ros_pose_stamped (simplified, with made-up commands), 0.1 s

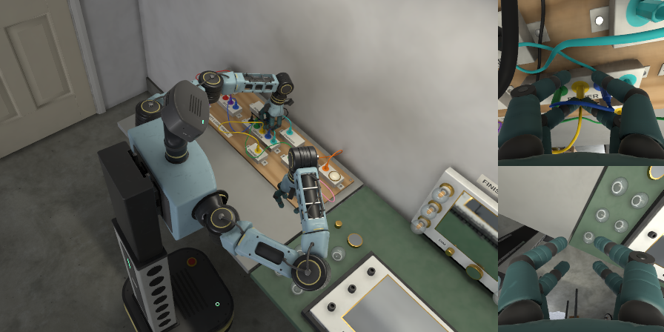R 316 -239 301, 0 0 -100, 58 -82 0, 31, tips 19 -24 131, 19 24 131, -19 24 131, -19 -24 131. L 578 237 67, -22 1 -98, -6 -100 0, 24, tips 19 20 131, 19 -20 131, -19 -8 126, -19 7 126. Base. Camera -298 -793 1500, 38 49 -79, 84 -54 7
right_pose: {position: {x: 0.3160, y: -0.2386, z: 0.3013}, orientation: {x: -0.953, y: -0.304, z: -0.001, w: 0.000}}
right_gripper: {position: 0.0315}
right_thumb: {thumb_x: 0.0186, thumb_y: -0.0241, thumb_z: 0.1307}
right_index: {index_x: 0.0186, index_y: 0.0235, index_z: 0.1309}
right_middle: {middle_x: -0.0186, middle_y: 0.0239, middle_z: 0.1313}
right_ring: {ring_x: -0.0186, ring_y: -0.0238, ring_z: 0.1313}
left_pose: {position: {x: 0.5778, y: 0.2374, z: 0.0670}, orientation: {x: -0.993, y: 0.029, z: 0.110, w: 0.004}}
left_gripper: {position: 0.0238}
left_thumb: {thumb_x: 0.0186, thumb_y: 0.0200, thumb_z: 0.1310}
left_index: {index_x: 0.0186, index_y: -0.0200, index_z: 0.1309}
left_middle: {middle_x: -0.0186, middle_y: -0.0080, middle_z: 0.1256}
left_ring: {ring_x: -0.0186, ring_y: 0.0073, ring_z: 0.1259}
base: {forward: 0.0000, left: 0.0000, turn_left: 0.000}

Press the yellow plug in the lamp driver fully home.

right_pose: {position: {x: 0.3179, y: -0.2375, z: 0.3014}, orientation: {x: -0.953, y: -0.304, z: 0.000, w: 0.000}}
right_index: {index_x: 0.0186, index_y: 0.0236, index_z: 0.1309}
right_middle: {middle_x: -0.0186, middle_y: 0.0241, middle_z: 0.1315}
right_ring: {ring_x: -0.0186, ring_y: -0.0242, ring_z: 0.1313}
left_pose: {position: {x: 0.5774, y: 0.2376, z: 0.0723}, orientation: {x: -0.994, y: 0.028, z: 0.104, w: 0.003}}
left_gripper: {position: 0.0240}
left_thumb: {thumb_x: 0.0186, thumb_y: 0.0200, thumb_z: 0.1307}
left_index: {index_x: 0.0186, index_y: -0.0204, index_z: 0.1310}
left_middle: {middle_x: -0.0186, middle_y: 0.0072, middle_z: 0.1191}
left_ring: {ring_x: -0.0186, ring_y: -0.0072, ring_z: 0.1193}
base: {forward: 0.0000, left: 0.0002, turn_left: 0.000}
